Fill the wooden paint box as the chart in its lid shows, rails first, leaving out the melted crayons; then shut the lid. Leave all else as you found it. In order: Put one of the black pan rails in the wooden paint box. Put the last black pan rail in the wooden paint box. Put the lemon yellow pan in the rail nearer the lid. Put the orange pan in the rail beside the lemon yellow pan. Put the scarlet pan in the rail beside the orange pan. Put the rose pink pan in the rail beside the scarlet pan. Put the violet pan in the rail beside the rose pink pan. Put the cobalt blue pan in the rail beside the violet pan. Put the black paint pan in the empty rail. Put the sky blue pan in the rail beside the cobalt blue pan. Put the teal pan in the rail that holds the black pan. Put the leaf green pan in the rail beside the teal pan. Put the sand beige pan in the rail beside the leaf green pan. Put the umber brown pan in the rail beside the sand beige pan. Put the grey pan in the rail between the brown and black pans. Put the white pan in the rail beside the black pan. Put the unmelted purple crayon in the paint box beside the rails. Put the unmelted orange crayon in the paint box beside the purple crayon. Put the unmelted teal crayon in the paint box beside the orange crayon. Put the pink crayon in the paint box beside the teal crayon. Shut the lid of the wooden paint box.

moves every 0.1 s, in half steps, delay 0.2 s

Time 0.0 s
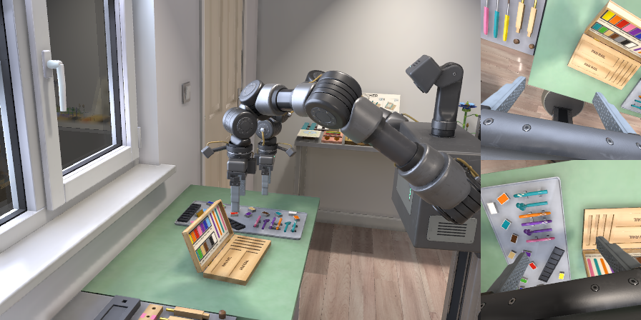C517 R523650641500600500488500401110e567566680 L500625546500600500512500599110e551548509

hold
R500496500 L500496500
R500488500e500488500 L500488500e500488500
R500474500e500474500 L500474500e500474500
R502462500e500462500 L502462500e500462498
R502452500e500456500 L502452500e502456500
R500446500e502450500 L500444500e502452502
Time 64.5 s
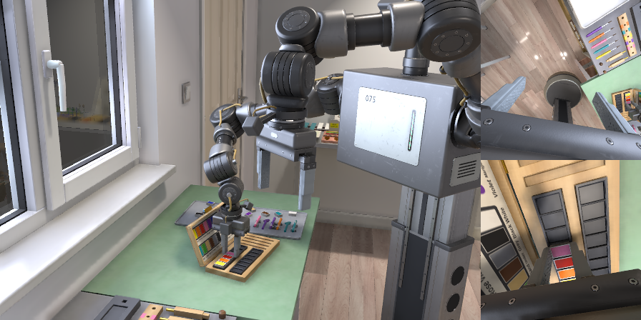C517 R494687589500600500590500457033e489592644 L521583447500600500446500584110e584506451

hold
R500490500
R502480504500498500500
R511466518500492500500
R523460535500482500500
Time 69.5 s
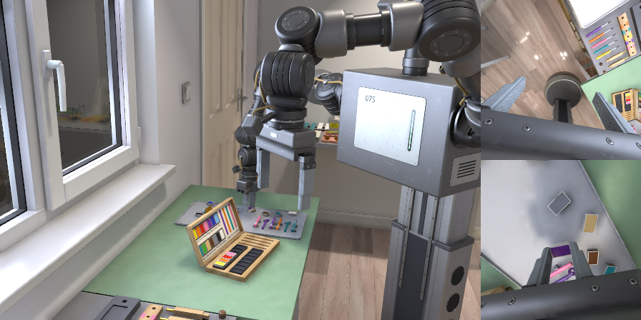C517 R509684676500600500560500580030e526557694 L521583447500600500446500584110e584506451

R531490413500540500500
R529498415500540500500
R527502415498540500500
R523502411498540498500
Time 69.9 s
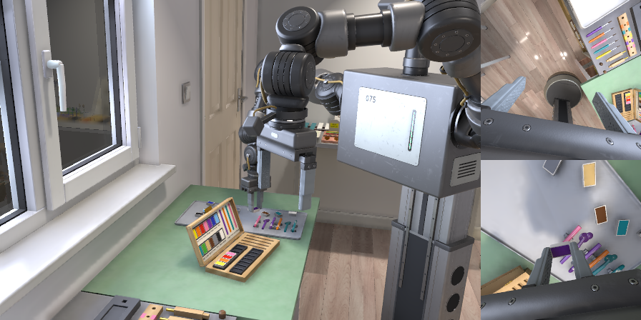C517 R515679660500600500579500562030e526556694 L521583447500600500446500584110e584506451

R517500409500540498500
R505500408500540500500
R493500410500540500500
R483500413500542500500
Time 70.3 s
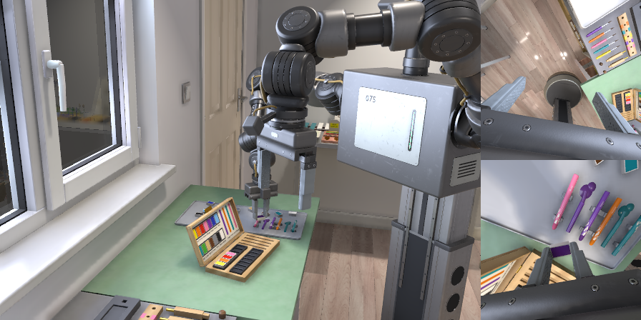C517 R519679643500600500593500538030e519565690 L521583447500600500446500584110e584506451

R473500415500542500500
R465500417500542500500e440542434
R457500419500540498500
R453500422500540500500
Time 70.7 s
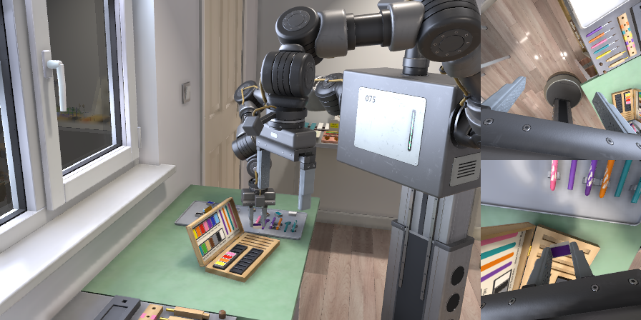C517 R515679625500600500599500510030e508576680 L521583447500600500446500584110e584506451

R455500424500540500500
R455500426500540500500
R455502428500540500500
R460508433500536500500
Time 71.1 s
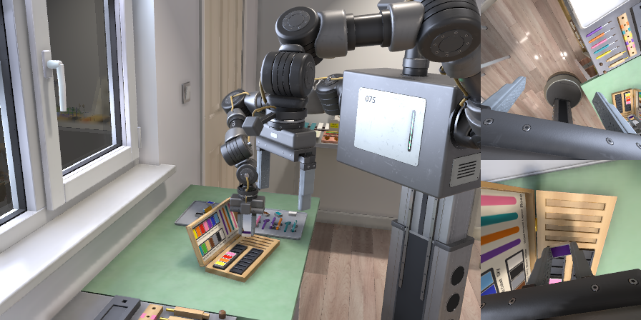C517 R505679609500600500598500482030e497583666 L521583447500600500446500584110e584506451

R466514443500528500500
R477520461500520500500
R487520478500512500500
R496516492
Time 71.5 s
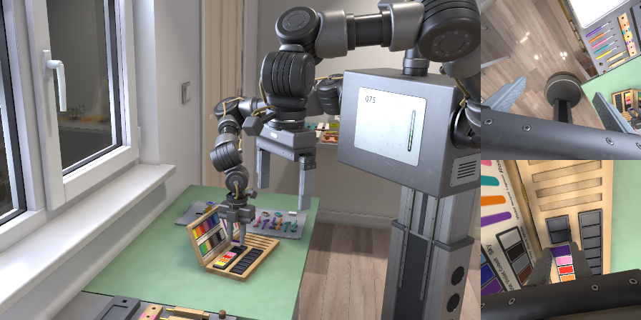C517 R497681596500600500592500460030e491587653 L521583447500600500446500584110e584506451

hold
R500502500
hold
hold
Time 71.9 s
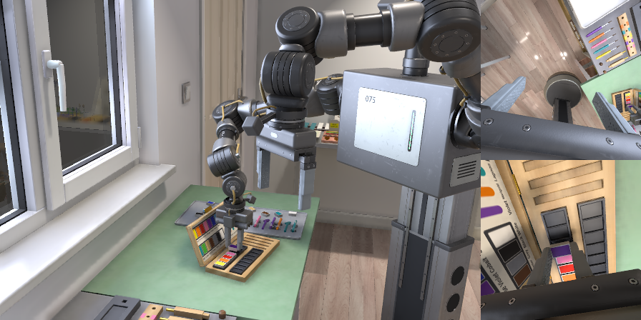C517 R496684595500600500590500457030e490589650 L521583447500600500446500584110e584506451

R502502498
R502506498
R502508498
R500510500
R500510500
R500510500
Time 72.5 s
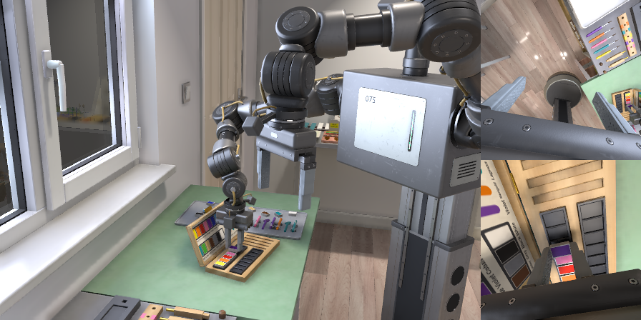C517 R496685594500600500590500457030e490590649 L521583447500600500446500584110e584506451

R502508500
R502506500
hold
hold
